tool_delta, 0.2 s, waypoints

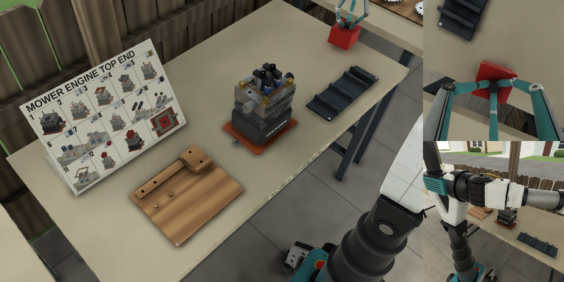R 514 922 1290, 0 100 0, -64 0 77, 18, tips 0 -16 199, 14 8 199, -13 8 199. Base. Camera 1024, 0 79 62, 100 0 0

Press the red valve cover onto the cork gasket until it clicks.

R500500498500500500485t500515495i480489492m520488491
